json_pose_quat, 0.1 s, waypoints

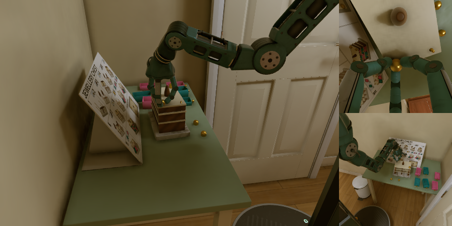R 567 105 952, -1 1 -100, -95 31 1, 17, tips 0 -16 152, 16 9 150, -14 8 152. Base. Camera 255 797 1331, 33 -81 -49, -93 -37 -1
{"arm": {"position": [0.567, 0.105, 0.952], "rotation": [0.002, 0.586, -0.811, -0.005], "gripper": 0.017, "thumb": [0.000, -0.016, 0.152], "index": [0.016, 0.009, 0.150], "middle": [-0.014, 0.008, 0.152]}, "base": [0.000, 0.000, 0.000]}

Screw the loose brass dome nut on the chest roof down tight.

{"arm": {"position": [0.566, 0.102, 0.954], "rotation": [0.001, 0.177, -0.984, -0.004], "gripper": 0.002, "thumb": [0.000, -0.006, 0.147], "index": [0.008, 0.005, 0.147], "middle": [-0.001, 0.001, 0.144]}}
